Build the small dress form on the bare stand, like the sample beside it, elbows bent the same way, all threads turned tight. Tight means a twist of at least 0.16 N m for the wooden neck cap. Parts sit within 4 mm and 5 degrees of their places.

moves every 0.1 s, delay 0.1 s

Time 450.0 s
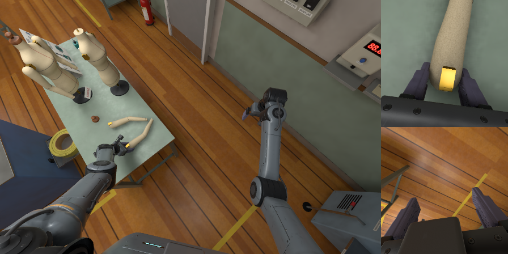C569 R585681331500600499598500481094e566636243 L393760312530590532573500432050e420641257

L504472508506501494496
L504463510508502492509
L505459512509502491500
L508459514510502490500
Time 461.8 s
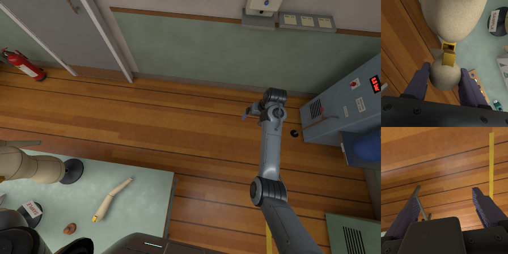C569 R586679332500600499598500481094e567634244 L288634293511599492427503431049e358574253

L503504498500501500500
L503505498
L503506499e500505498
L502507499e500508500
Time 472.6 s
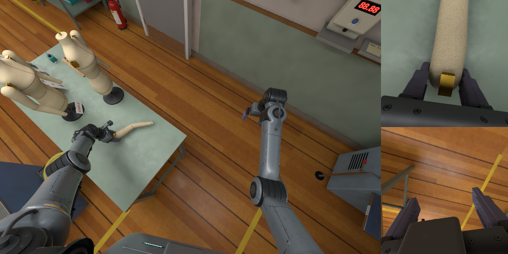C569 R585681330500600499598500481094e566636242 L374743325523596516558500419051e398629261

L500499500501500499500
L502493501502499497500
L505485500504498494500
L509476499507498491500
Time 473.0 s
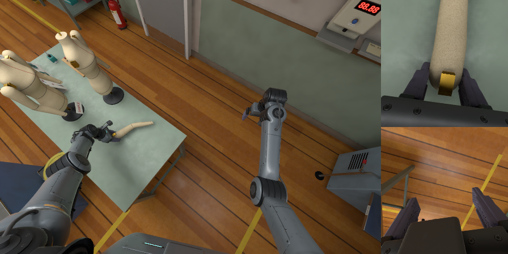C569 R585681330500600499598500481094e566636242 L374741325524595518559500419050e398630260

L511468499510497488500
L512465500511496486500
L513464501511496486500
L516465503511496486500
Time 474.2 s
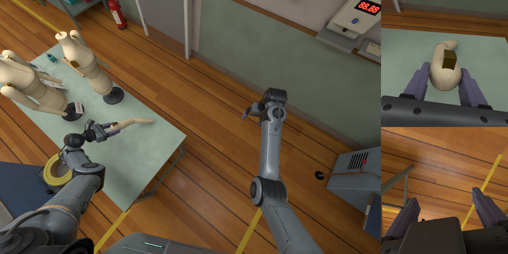C569 R585681329500600499598500481094e566636242 L389706329556560557570501429050e411638255

L512492503504500495500e513491520
L509490503504499495500e509489520
L508488505505498494500e509487521
L507491505
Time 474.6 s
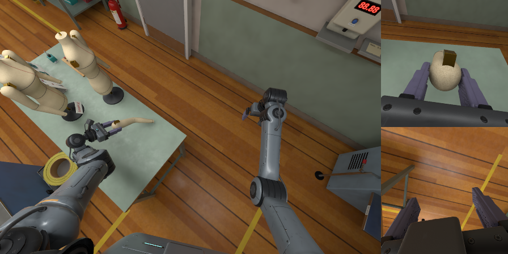C569 R585681330500600499598500481094e566636242 L393702330560552561571500430050e417634266

hold
hold
hold
L500500500500500500490
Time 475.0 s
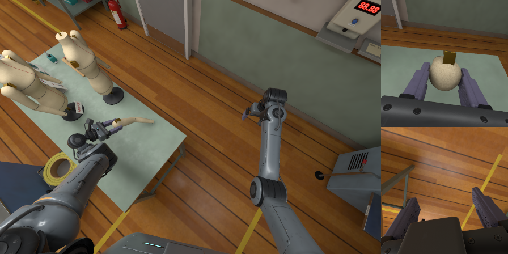C569 R585681330500600499598500481094e566636242 L395700331561549563572500430050e419632269

L500498500500500500490
L499491500500500500490
L499484501
L500480502e511476528
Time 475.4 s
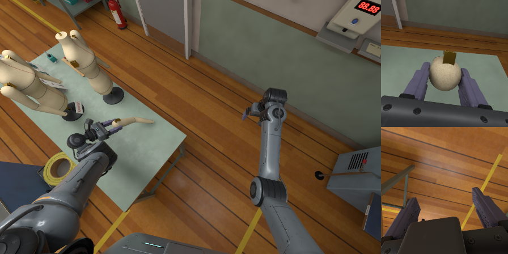C569 R585681329500600499598500481094e566636242 L395698331561549563572500431049e420630272

L501481500e516478525
L501488499e512487514
Le504496504
hold
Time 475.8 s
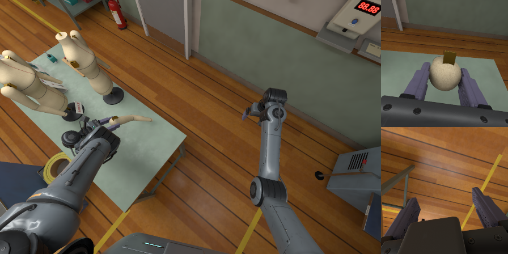C569 R585681330500600500598500481094e566636242 L395691331561549563572500430049e425621281

hold
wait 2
L500500501
hold
hold
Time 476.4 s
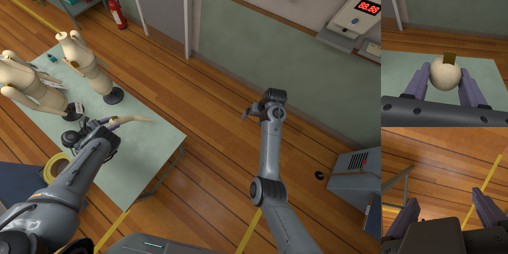C569 R585681330500600499598500481094e566636242 L395691331561549563572500430049e425621281

hold
L498498511498498500500
L496495524496495501500e515509495
L494493537493491501500e523513491
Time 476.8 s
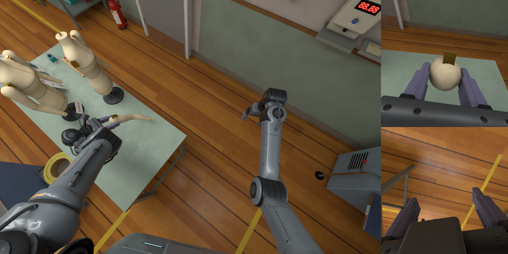C569 R585681330500600499598500481094e566636242 L394690335559550563573498432049e425622281

L491491548490488502500
L490490553489487503500
L491489553490486503500
L491488549490486503500
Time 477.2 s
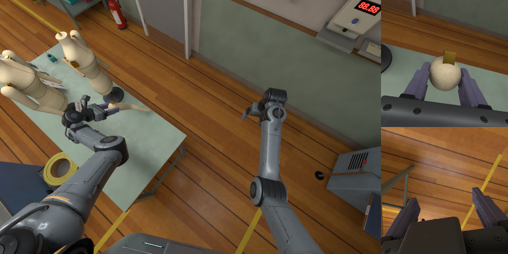C569 R585681330500600499598500481094e566636242 L391686355547562563584492446049e432628275

L489486545490486503500
L486481538489486503500
L485476531489486503500
L483471524489486504500
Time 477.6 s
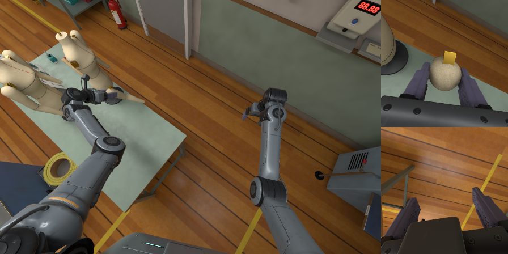C569 R585681330500600499598500481094e566636242 L386680374532574560593488466049e428628275

L483468517489486503500
L481464510489486503500
L480460504488486503500
L479457499488486503500
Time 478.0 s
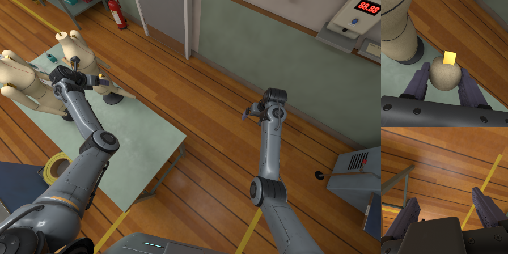C569 R585681330500600499598500481094e566636242 L378665380516585551599489489049e423624278

L479455495488486503500
L479454494488486503500
L479456495489487503500
L478463496490489502500e478470514
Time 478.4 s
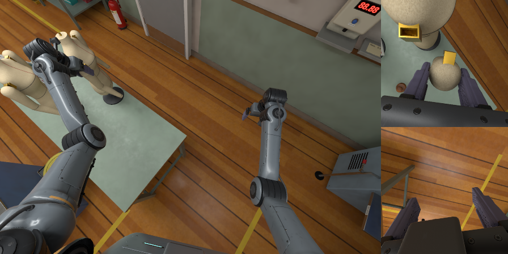C569 R585681330500600499598500481094e566636242 L369645378502593536599493512049e414617282

L478473497492491502500
L480486499495494501500
L482497501
L490501501
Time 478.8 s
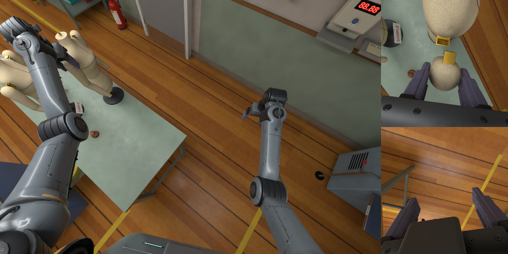C569 R585681330500600500598500481094e566636242 L360635377497597526597497524049e405605287

hold
L500501500
hold
L500500501
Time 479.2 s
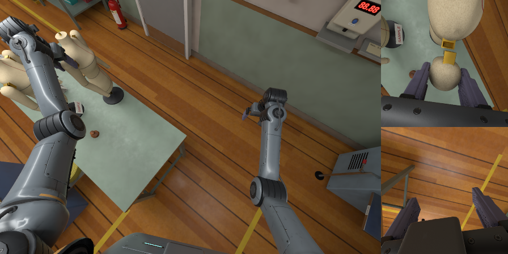C569 R585681330500600499598500481094e566636242 L358636377497596526597497524049e404604287

L500501503
L499502505500499501500
L498504507499499501500
L498506507
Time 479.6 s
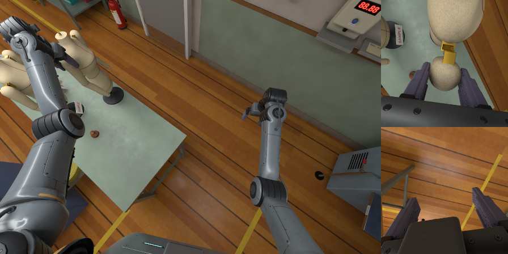C569 R585681330500600499598500481094e566636242 L358637379496596526597498525049e404602288

L499506505500499500500
L500507502e502497502
L500508501e503498502
L500509500
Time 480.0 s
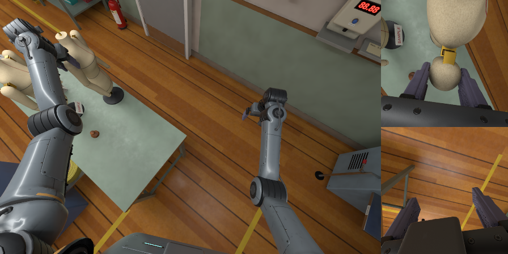C569 R585681330500600499598500481094e566636242 L357640381496597525597498525049e404599289

L500510500
L500510500
L500508500
L500506500
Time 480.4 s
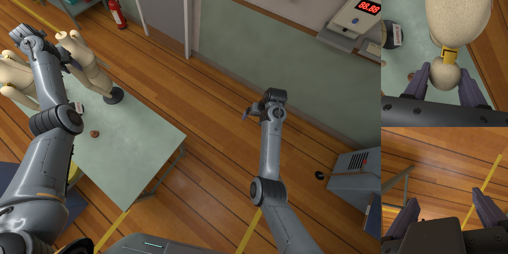C569 R585681330500600499598500481094e566636242 L357644381496597525597498525049e404599289

hold
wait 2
L500502500500500500512
hold
hold
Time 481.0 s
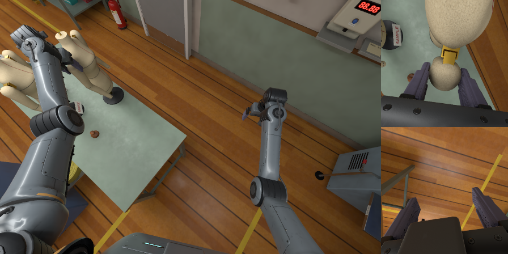C569 R585681330500600499598500481094e566636242 L357645381496597526597498525049e404600289

hold
hold
hold
L500495499500500500509
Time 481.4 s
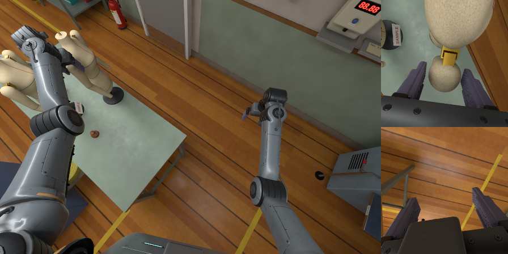C569 R585681330500600499598500481094e566636242 L357645381496597526597498525061e404600289

L501487496
L500478493
L500472488499500500500
L497477481499501500486
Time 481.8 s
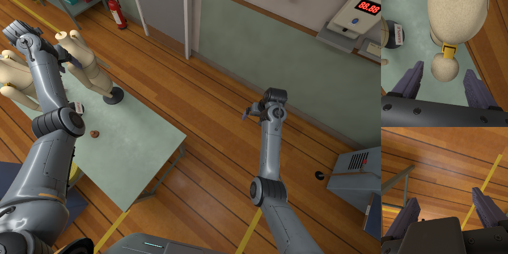C569 R585681330500600499598500481094e566636242 L357638378495597526597498525070e404601289

L494491474499502500500
L491508466498502500500
L489520459497502500500
L487527456497502500500
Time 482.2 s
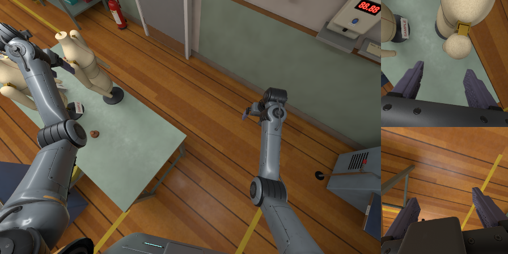C569 R585681330500600499598500481094e566636242 L354636366496597524597499523068e402610282

L487530456497502500500
L487529456497502499500
L486528456498503500500
L486528456498503500500
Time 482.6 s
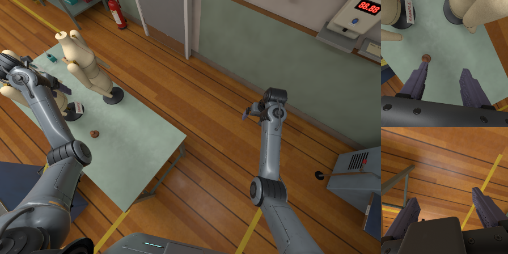C569 R585681330500600499598500481094e566636242 L349649346497598521598499520056e400624270

L487529456497502500500e505522472
L487529457497502500500
L486529456497502500500
L486529456497503500500
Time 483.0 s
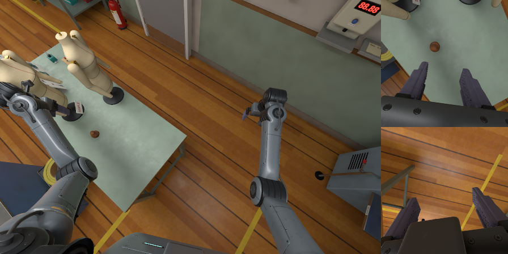C569 R585681330500600499598500481094e566636242 L343662326498598517599500516056e402634257

L487528456498503500500
L487528456498502500500
L486529456497502500500
L486528457497502500500
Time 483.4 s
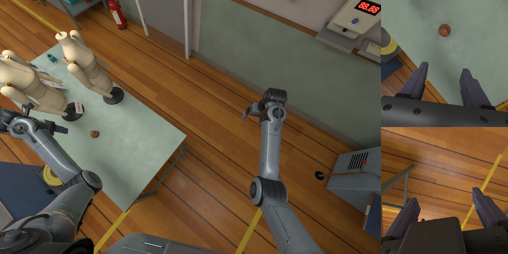C569 R585681330500600499598500481094e566636242 L337674307498599514599500512056e405641246

L487528456498502500500
L487529456498503500500
L487528456497503500500
L486528456497502500500
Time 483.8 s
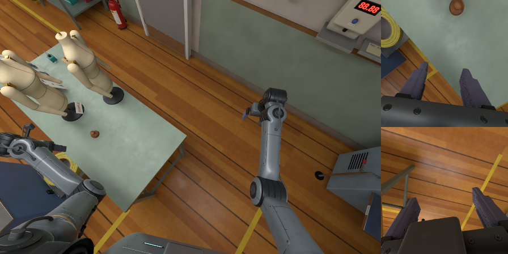C569 R585681330500600499598500481094e566636242 L331687287499599511600500508056e408644238

L486528456498502500500
L487528456498502500500
L487528456497502501500
L486528456497503501500
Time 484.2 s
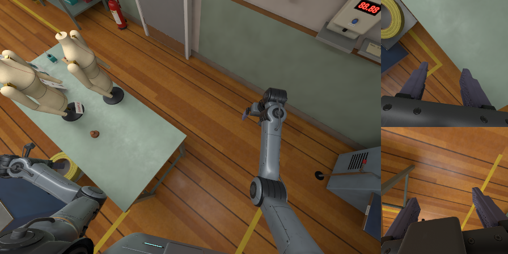C569 R585681330500600499598500481094e566636242 L325700268500600507600500505056e409646233

L486528456498503500500
L486527457498502500500
L486528457497502500500
L487528456497503500500e488498485
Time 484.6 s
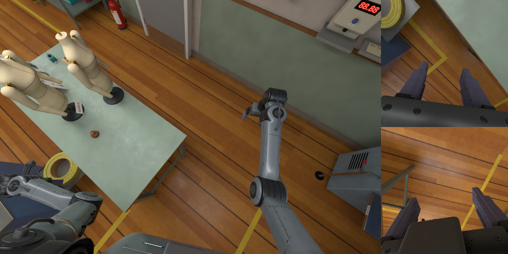C569 R585681330500600499598500481094e566636242 L319712248500600504600500501056e407646229

L486527456498503501500e487497484
L488524461498502501500
L491518471
L495511482499501500500
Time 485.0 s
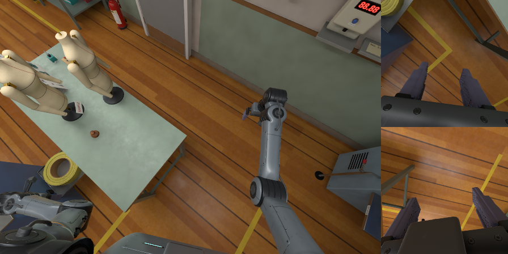C569 R585681330500600499598500481094e566636242 L313723230500600500600500497056e401644223

L498505493
hold
hold
hold
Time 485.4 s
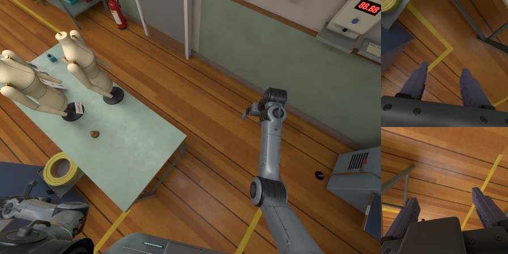C569 R585681330500600499598500481094e566636242 L312726227500600500600500496056e398643221

B505501496
B517504483
B531507468
B542509458
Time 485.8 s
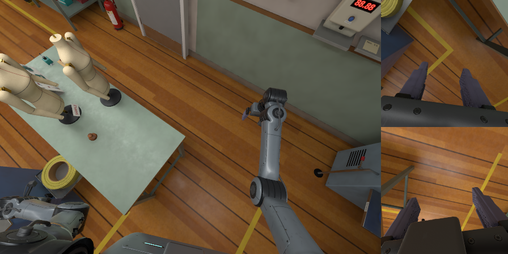C569 R587681331500600499598500480094e566636243 L313725232500600500600500495056e399643223

B544509456
L500500500 B538508462
B524505476
B511503489
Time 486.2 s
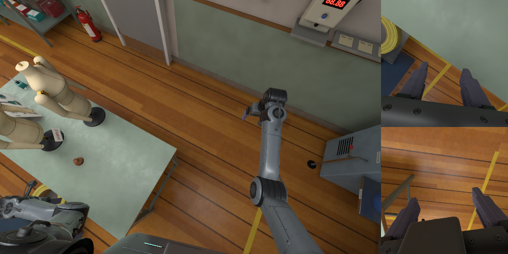C568 R589682334500600500598500481094e569638244 L316727233500600500600500496056e402645223

B511505486
B524510472
B538514459
B544516455
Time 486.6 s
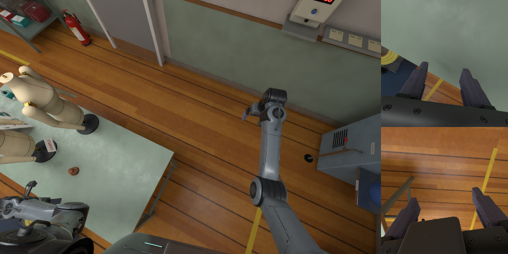C569 R586682335500600499598500480094e566637248 L312726235500600500600500496056e399644226

B539515460
B526510472
hold
hold
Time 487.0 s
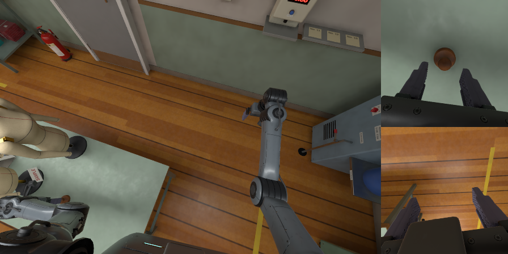C569 R585681332500600500598500481094e566636243 L312726231500600500600500496056e399643223

hold
hold
hold
hold
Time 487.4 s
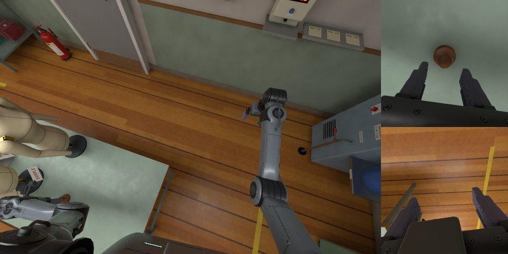C569 R585681331500600500598500481094e566636244 L312726229500600500600500497056e399643223

hold
hold
L500502500
L500512500
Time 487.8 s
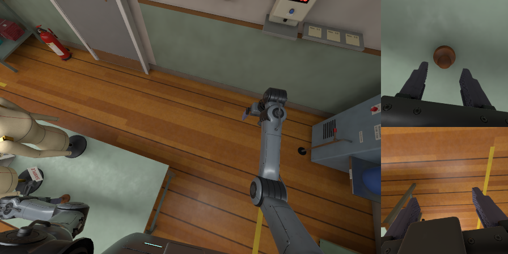C569 R585681331500600499598500481094e566636244 L312726229500600500600500497056e399643223

L499523500
L499527501
L499525501
L500519500
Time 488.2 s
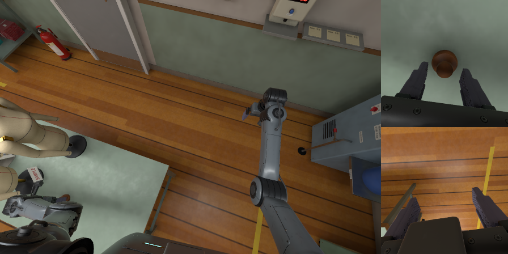C569 R585681331500600499598500481094e566636244 L312735229500600500600500497056e394641224

L500512500
hold
L500501500
hold
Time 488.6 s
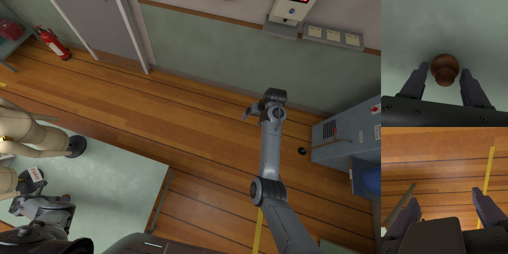C569 R585681331500600499598500481094e566636244 L312740229500600500600500496056e390638224

L501500500500500500460
L500500500500500500460
L500500500500500500460
hold
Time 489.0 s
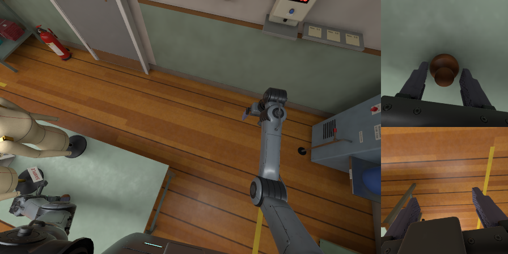C569 R585681331500600499598500481094e566636244 L312740229500600500600500496056e390639224

L500500500
L500500500500500499460
L500500500500500500468
hold
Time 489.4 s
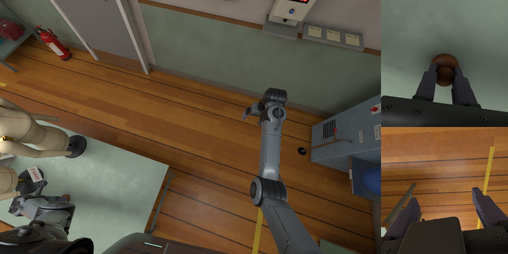C569 R585681331500600499598500481094e566636244 L312740229500600500600500496028e389638224

L501500500
L499494500
L499488500
L499480500
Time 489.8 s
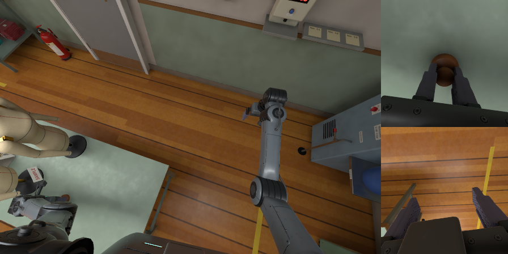C569 R585681331500600499598500481094e566636244 L312738229500600500600500496028e391639224

L501474500
L500477500
L500485500
L500492500
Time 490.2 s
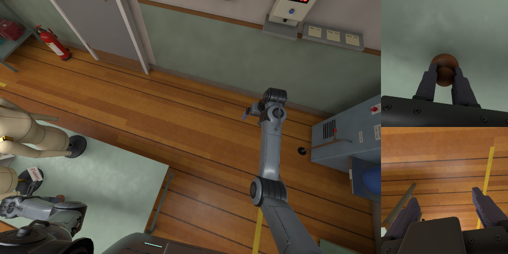C569 R585681331500600499598500481094e566636244 L312729229499600500600501497028e397643224

hold
hold
hold
L499500500
hold
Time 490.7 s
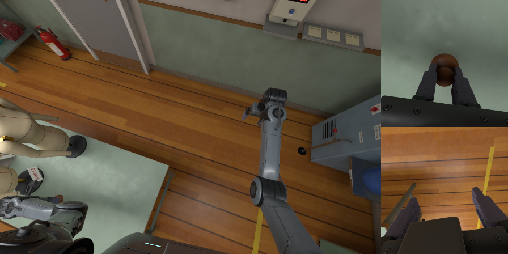C569 R585681331500600499598500481094e566636244 L312727229500600500600500496028e398643223

L498495503500498500500
L494485508500495500500
L490473515500491500500
L485461521500488500500
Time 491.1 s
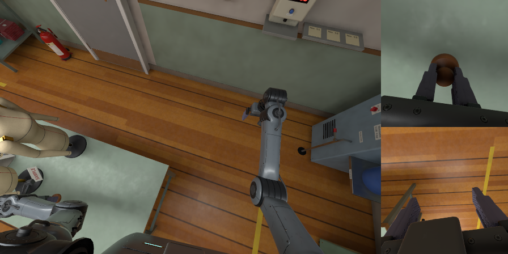C569 R585681331500600499598500481094e566636244 L310723231500600500600500502028e397643224

L484455525500486499500
L483454525500485499500
L483454525500485500500
L483454525500486500500
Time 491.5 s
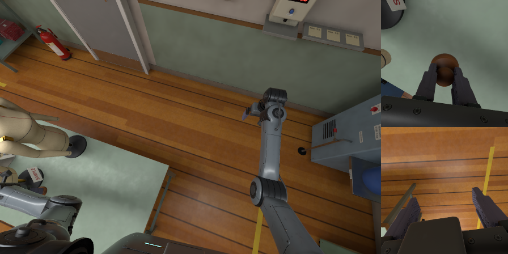C569 R585681331500600499598500481094e566636244 L303703242500600500597500524028e393640228

L483454525500486500500
L483453525500485500500
L483454525501485500500
L483454525501486500500
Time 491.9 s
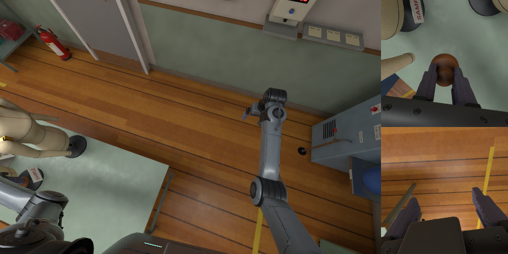C569 R585681331500600499598500481094e566636244 L296683253500600500589500545028e384633232

L485459522500487500500
L489469516500490500500
L494481510500494499500
L498493504
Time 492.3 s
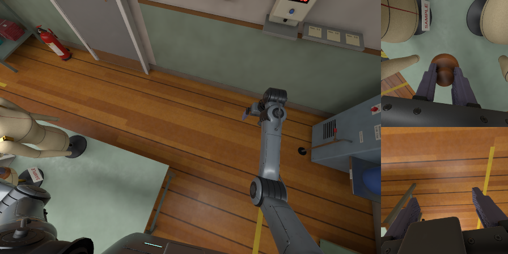C569 R585681331500600499598500481094e566636243 L290667261500600500580500560028e375624236

hold
hold
hold
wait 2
L500500499
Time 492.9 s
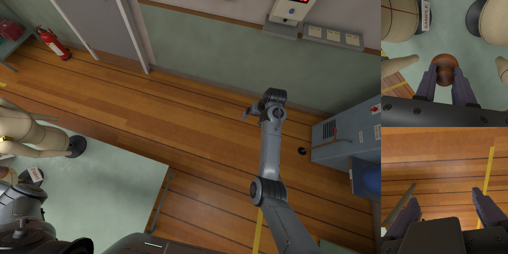C569 R585681331500600499598500481094e566636244 L290666262500600500580500560028e373623237

hold
hold
hold
R500498500 L500498500
R500494500e500494500 L500494500e503498499
